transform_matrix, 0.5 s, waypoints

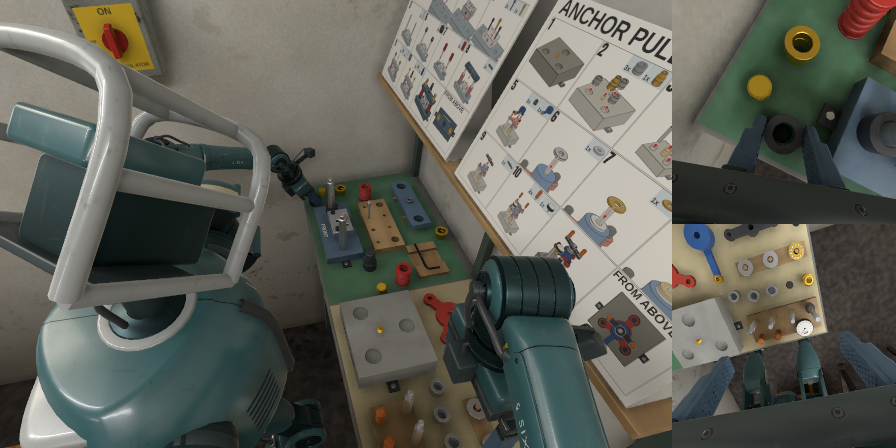R 383 -97 1122, 0 0 -100, 0 -100 0, 110. L 259 656 840, 47 16 -87, 31 -95 -1, 38. Base. Camera 202 -268 1605, 9 72 -69, 99 -16 -3
right matrix: 1.000 -0.002 0.000 0.383 -0.002 -1.000 0.001 -0.097 0.000 -0.001 -1.000 1.122; gripper: 0.110
left matrix: 0.829 0.307 0.467 0.259 0.263 -0.952 0.158 0.656 0.493 -0.008 -0.870 0.840; gripper: 0.038
base: 0.000 0.000 0.000

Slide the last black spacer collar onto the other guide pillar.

left matrix: 0.831 0.290 0.474 0.258 0.252 -0.957 0.145 0.654 0.496 -0.001 -0.868 0.858; gripper: 0.025
